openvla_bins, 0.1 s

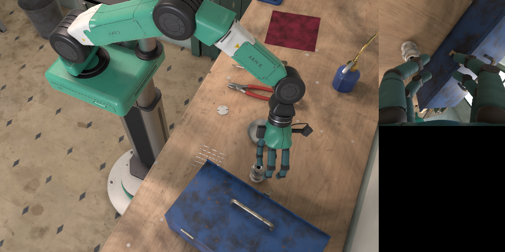R 219 116 984, -5 85 52, 10 53 -84, 39, tips 18 -28 147, 18 28 146, -18 28 146, -18 -28 146. Camera 1941, -6 -53 -85

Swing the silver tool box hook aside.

128 128 128 128 128 128 80 128 128 128 128 128 128 128 128 128 128 128 128
